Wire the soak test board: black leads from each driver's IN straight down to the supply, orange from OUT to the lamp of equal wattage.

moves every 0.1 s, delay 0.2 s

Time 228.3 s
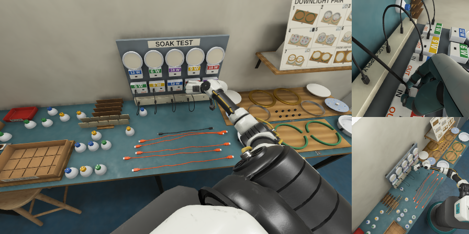C550 R518642425492556583401501489003t515532624i516559626m507544574r490540566l479539560e567605312 E464550

Rt501510497i502488496m500500499r500500499l500501499
Rt502521492i504478490m500500497r500500497l501500497
Rt504530486i506470484l501500497
R499497498t503528487m500500497r500500497l501500497
R499496498t504529487i505470484m500500497r500500497l501500497
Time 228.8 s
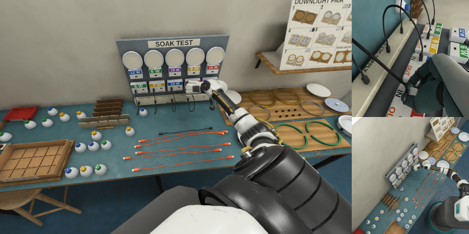C550 R518642425492556583401501489000t515534624i517556626m507544573r490540565l479539558e567605312 E464550

R499495499m500500497r500500497
R499496502m500500497r500500497l500500498
R499496504
R499497505m500500497r500501497l500501498
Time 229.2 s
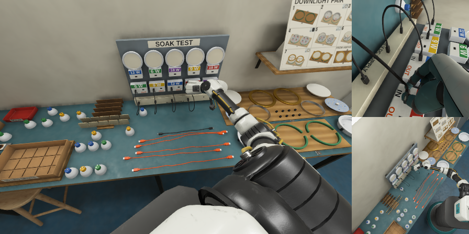C550 R518641424492556583401501489000t515535624i516555625m507544569r490540561l480539555e567605312 E464550

R499497507
R499498509m500500497
R499498510m500500497r499501499l500501499
R499498511
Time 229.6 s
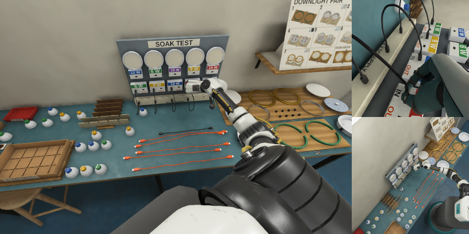C550 R518641426491556582401501489000t515535624i516555625m507544566r491540558l479540552e566605314 E464550

R499498511m500501498r499501499
hold
Rr500502499l500501499
hold
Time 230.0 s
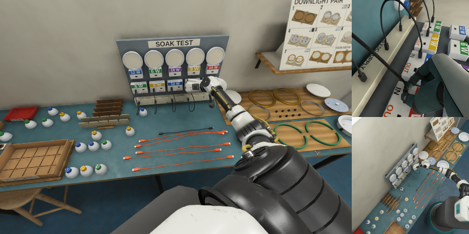C550 R518641428491556582401501489000t516535624i516555625m507544563r490541557l479541552e564604315 E464550

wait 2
R500498502t501515495i503484494
R500498501t500501500i500499500
R499498500500500500500t500498500i499502500
Rt500496500i499504500
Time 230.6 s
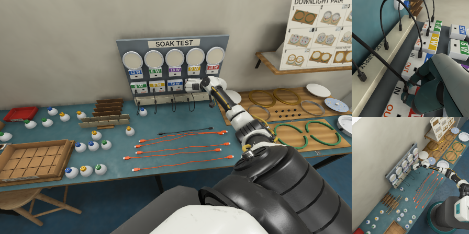C550 R518641428491556582401501489000t516535624i517556626m507545562r490543556l478542551e564604316 E464550

R499498499t500493500i499508499m500500502r500499502l500499501
Ri499509499m500499507r500497504l501498505
R500498495t499498500i499505500m500499505r500499505l500499504
R500499493m499499507r500499503l501498504
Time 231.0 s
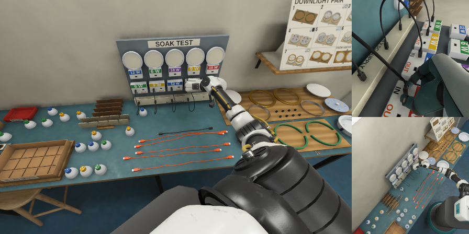C550 R518641428491556582401501489007t516531624i516561626m507545563r490543556l478542551e564604315 E464550

R500499494m499500505r500500502l500499504
Ri500499500m500500505r500500502l501499504
Rm500500502r500500502
Rm500500502r500500502
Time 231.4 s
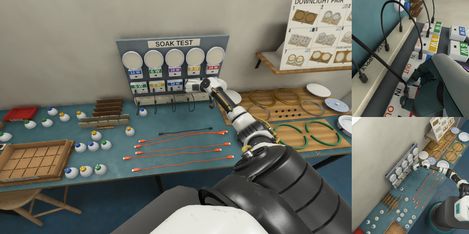C550 R518641426491556582401501489011t515528624i515566626m506543571r490541561l479539556e565605314 E464550

Rr500500502l500500501
Rr500500502
Rr500500502
hold
Rr500499501
R500498498
hold
R500498498501500499500
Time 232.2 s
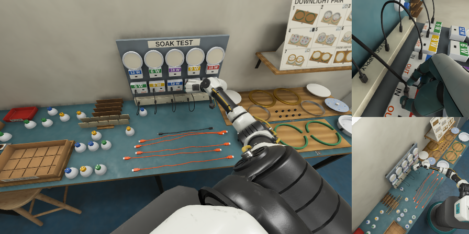C550 R518641426491556582401501489011t515528624i515566626m506543574r490541566l479539560e565605314 E464550

R500498498501500498500
R499499497500500498500
R499499497500500498500
hold
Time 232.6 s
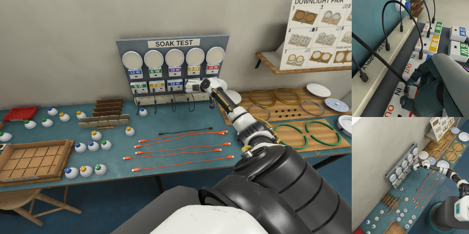C550 R518641426492555583401502489011t515528624i515566626m506543574r490540566l479539560e566605313 E464550

hold
Rt500504500i501494500
hold
Rt500504500i501494500
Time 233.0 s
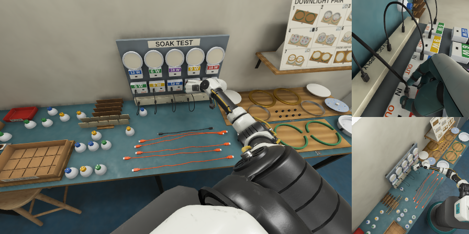C550 R518641426493556583401504489011t515529624i515566626m506543574r490540566l479539560e565605313 E464550

Rt500504500i500494500
Ri500494500
Rt500504500i500497500
Rt500504499i501494498
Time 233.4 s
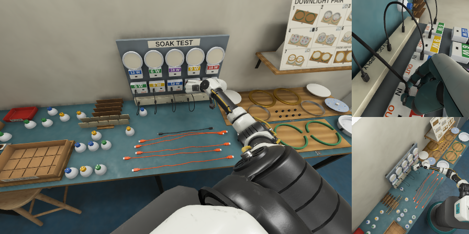C550 R518641426493556583401504489002t515533624i516558626m506543574r490540566l479539560e565605313 E464550

Rt501511496i502487495m500500497r500501498l500501498
Rt502518493i504480491r500500497l501500497
Rt502519493i504480491m500500497r500500497l501501497
Rt502520493i502480491m500500497r500500497l501501497
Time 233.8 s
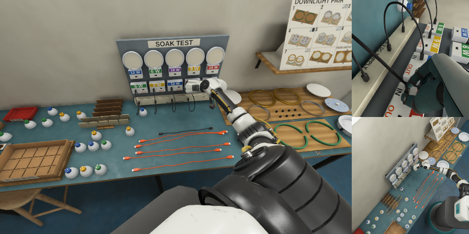C550 R518641426493556583401504489001t515534624i516556626m506543573r490540565l478539559e565605313 E464550

Rm500500497r500500497
Rt503519493m500500497r500500497l500500498
Rt505518493i493482491m500500497r500500497l500500498
Rt508519493i493482491m500500497l500500498
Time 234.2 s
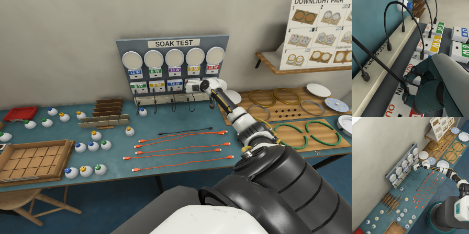C550 R519641426493556583401504489000t513536624i527553625m506544569r490540561l479540555e565605313 E464550

Rt509518494m500500497r500501497l500501498
Rt511518493i498481491m500500497l500501498
Ri503484493m500501498
Rt510521492i503484494m500501498r499501499l500501499
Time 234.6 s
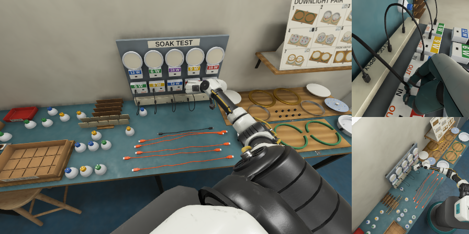C550 R518642425493556583401504489000t512534624i516554625m506544565r490541558l479541552e566605313 E464550

hold
Rt507521492i500481492m500501499r500501499
hold
hold
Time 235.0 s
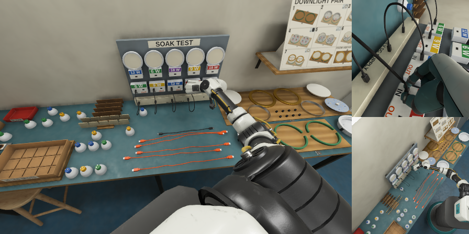C550 R518642426493556583401504489000t516535624i518556626m506545563r490542557l478542551e566605313 E464550

Rt505520493i503481492r500501499
Rt505524490i504476489m500500501r499501500
R500497500t506532485i507469483
R500496500t506533484i507468482
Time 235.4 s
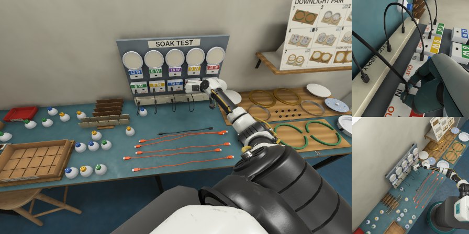C550 R518642426493556583401504488000t517535624i516556626m506545562r490543556l478542551e566605313 E464550

R501496502i507467482
R502496504i507468482
R501497506
R501497507
hold
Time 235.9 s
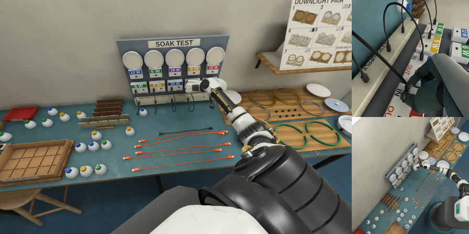C550 R518641426492556582401504488000t518535624i516556626m506545563r489543556l478542551e565605314 E464550

R501497505
Rt502532484m500500499
hold
hold
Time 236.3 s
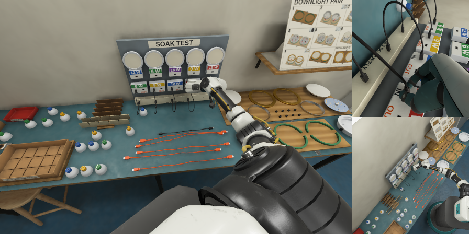C550 R518641427492556582401503488000t520536624i516556626m506545563r489543556l478542551e564605315 E464550

R501496504t500531484i507467481
R501495504
R501495506
R501496508
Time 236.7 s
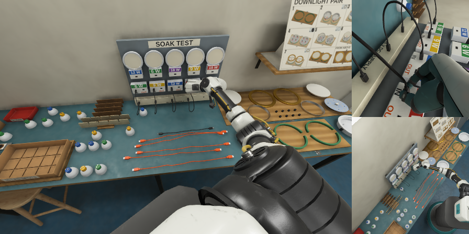C550 R518641427492556582401503488000t520536624i516556626m506545562r489543556l478542551e564605315 E464550

R501496509t499529486i507465481
R501496510
R501497510
Rt499529485i507464480
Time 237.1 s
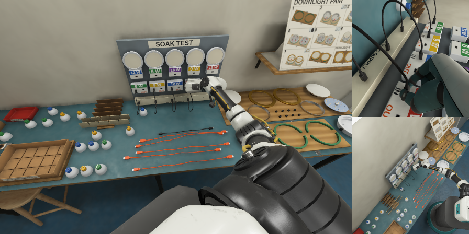C550 R518641428492557582401503488000t521538623i516558626m506545562r489543556l478542551e564605316 E464550

hold
hold
hold
R500498503t499521491i505473488
R500498502500500500500t499506498i501492498
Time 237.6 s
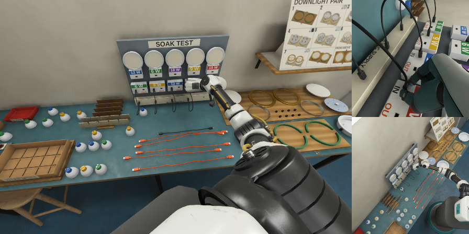C550 R518640429492556582401503488000t521538623i516558626m506545562r489543556l478542551e563604317 E464550

R500498501t500499500i500501500
R499498500t500497500i500503500
R499499499t500494500i500505499m500500501
R499499497500500501500t496490501i499507499m500500502r500498504l500500503
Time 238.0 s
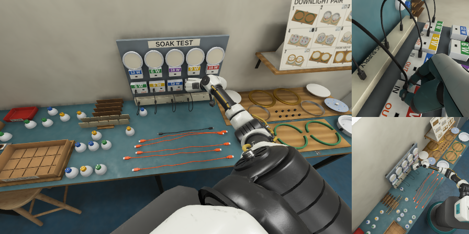C550 R518640429492557582401503488000t521538623i516560627m506545562r489543556l478542551e563604316 E464550

R499498493500500503500t495493501i499505499m500498507r500499504l501498505
R499498490500501504500t495497501i499502500m500497506r500499507l501497504
R499499489500501505500i500499500m500499507r500499505l501498504
R499500490500500505500r500499505l500499504
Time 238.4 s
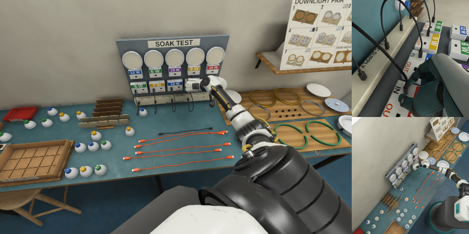C550 R518641427491556582401501488012t518529624i515566626m507545565r490541559l478541554e564604315 E464550

R499499494m500501504r500500502l500500502
Rr500500502l500500502
Rm500500502
hold
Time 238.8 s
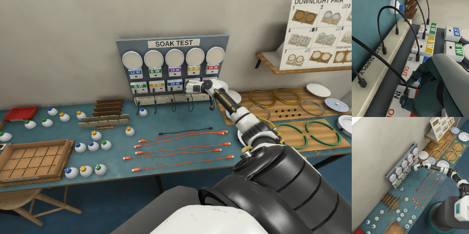C550 R518641424488556582401495489011t516529624i515566626m507543572r490540565l478539559e568604312 E464550

hold
R500499498
R501499498
hold
hold
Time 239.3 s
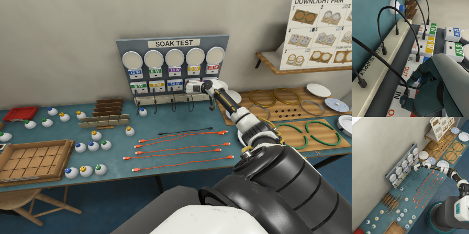C550 R518641424488556582401495488011t516529624i515566626m507543574r490540566l478539560e568604312 E464550

hold
Rt499504500i500494500
hold
Rt500504500i501494500
Rt500504500i501494500
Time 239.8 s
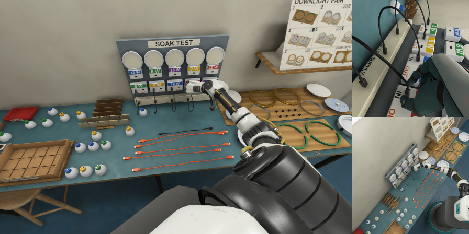C550 R518641424488556582401495488007t515531624i515563626m507543574r490540566l478539560e569604312 E464550

Ri501494500
Rt500504500i500497499
Rt501510497i502488496m500500499r500500499l501500499
Rt502521492i504478490m500500497r500500497l501500497
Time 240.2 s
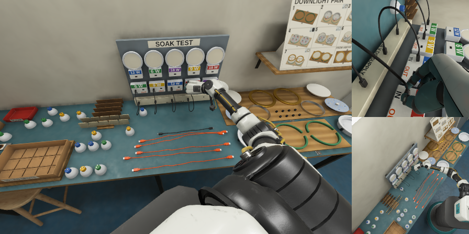C550 R518641424488556582401495488002t515533625i516558626m507543574r490540566l478539560e569604312 E464550

Rt504530486i506470484
Rm500500497r500500497l501500497
R500497500t502526488i505474486m500500497r500500497l501501497
R500496501t502525488i505474486m500500497
R501496502m500500497r500500497l500500498
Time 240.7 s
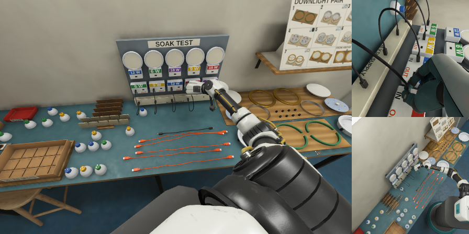C550 R518641424488556582401495488000t517539623i517552624m507543571r490540563l479539557e569604312 E464550

R500497504t502526488i505473486m500500497r500501497l500500498
R500497506
R500497508501501500500i505473485m500500497r500501497l500501498
R500498511
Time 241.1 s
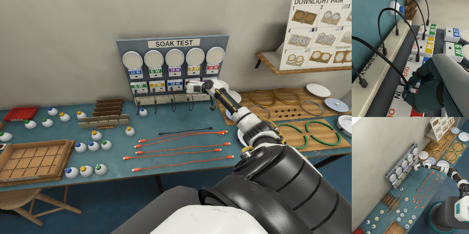C550 R518641424487556582401495488000t516539623i517552624m507543567r490540560l479540554e569603313 E464550

R500498513
R500498514t503527488i505472485m500501498r500501499l500501499
R500497513
R500496513
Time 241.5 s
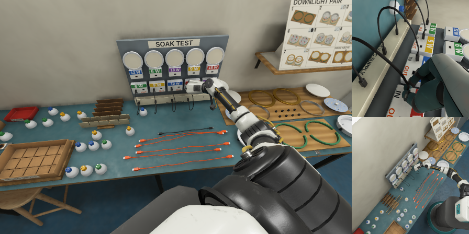C550 R518641426487556582401495488000t516539623i517552625m507544564r490541557l478541552e567604315 E464550

hold
hold
R500496509r500501499
R500497506501500500500t502519492i503482491m500500503r500500501l500499501
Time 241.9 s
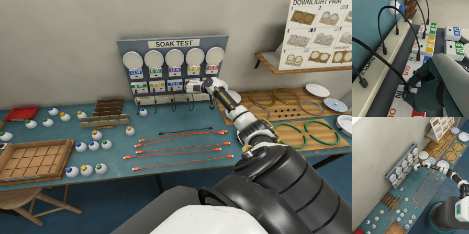C550 R518642427487557581401495488000t516539623i518551625m507545563r490542556l478541551e566604316 E464550

R499497503t500503498i500500498m500499507r500499504l501499503
R500496501t497490501i498514501m499500508r500499506l501498507
Rt496488501i498517501m499500506r500499505l500499505
R499495501t496487502i497518502m500500505
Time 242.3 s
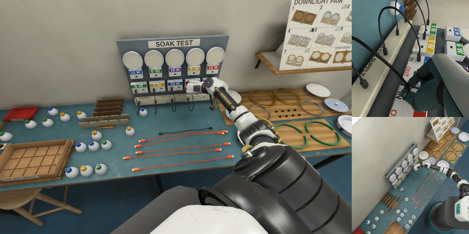C550 R518642425487557581401494488000t519540623i517550624m507544566r490542558l478541552e567604314 E464550

R498495502t498494501i497514501r500500502l500500502
R498497502501501499500t499499500i499502500r500500502
Rt500501500i500497500
Rr500500502l501500501
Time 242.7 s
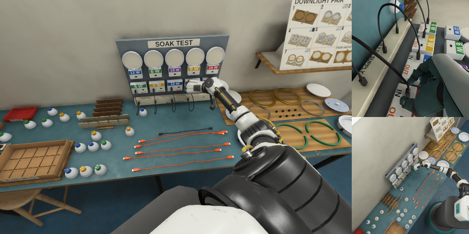C550 R518641426487556582401495488014t515527625i515569625m506544573r490541563l478539557e567603313 E464550

R500498499
Ri500498500r500499501
Rt500499500i500501500
R499497497i500501500
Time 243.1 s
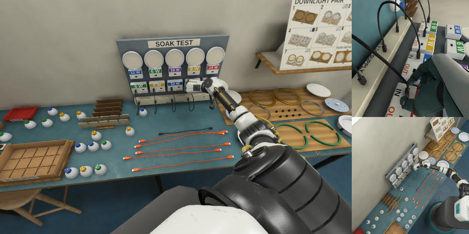C550 R518641426488556582401495489012t515528625i515566625m507544574r490541565l479539559e566604314 E464550

R499496496
R500495494
R501494492
R501492490
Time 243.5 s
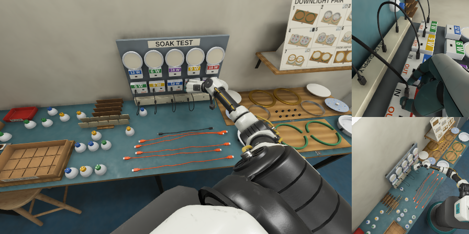C550 R518641426488556582401495489013t514527625i515567625m507544574r490540566l479539559e567604313 E464550

R500490487
R497487484500498500500
R492486479500495499500
R483488473499491499500
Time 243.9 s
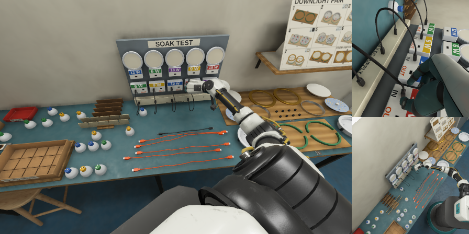C550 R519638422488556582401496489013t514527625i515567625m507544574r490540566l479539559e572602311 E464550

R475492468499487499500
R468496466500485499500
R463500465500484499500
R460504465499483499500
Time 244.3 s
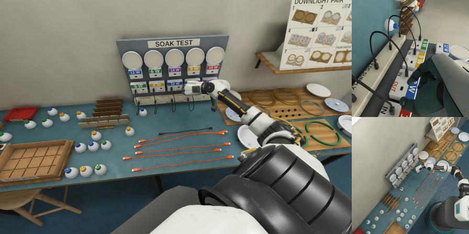C550 R512634412479557580403497477013t514527625i515567625m507544574r490540566l479539559e579598308 E464550

R461507466499483499500
R461510467500483499500
R460511468500482499500
R461513470500482500500
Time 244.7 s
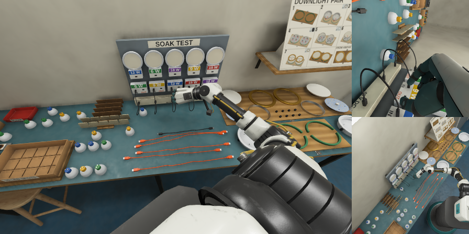C550 R496636397462557572411498455013t514527625i515567625m507544574r490540566l479539559e576604306 E464550

R461516470500482500500
R462518470500482500500
R461518470501482500500
R462518471501482500500
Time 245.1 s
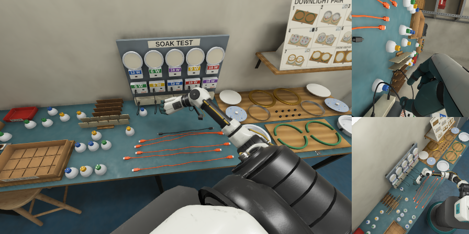C550 R479643384445557561426499433013t514527625i515567625m507544574r490540566l479539559e563614304 E464550

R462518471500482500500
R462518471500482500500
R463518471500483500500
R464518472500483500500
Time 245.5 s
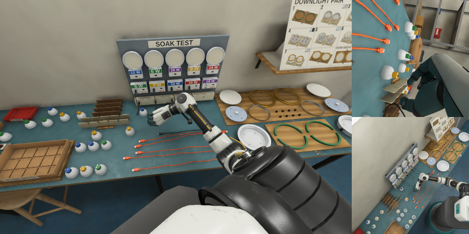C550 R462651371430556545446500416013t514527625i515567625m507544574r490540566l479539559e546622302 E464550

R468516475500485500500
R473512479501487500500
R480509483501490500500
R489504490500494500500
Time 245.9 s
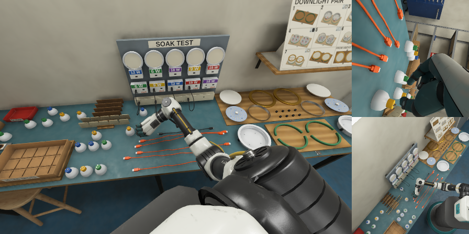C550 R447659359421556527468500405013t514527625i515567625m507544574r490540566l479539559e528624301 E464550

hold
hold
R500498499
hold
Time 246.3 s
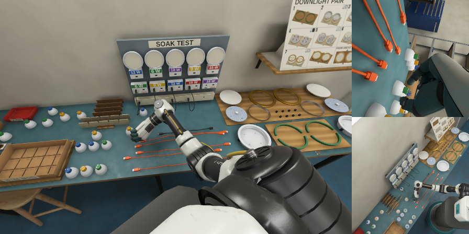C550 R442662354419555519477500403013t514527625i515567625m507544574r490540566l479539559e521624301 E464550

hold
B499498500
B498492500
B495482500
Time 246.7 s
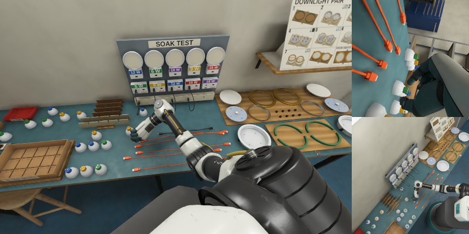C550 R442662354419556519477500403013t514527625i515567625m507544574r490540566l479539559e521624301 E464550

B493473501
B491466501
B489461501
B488459501
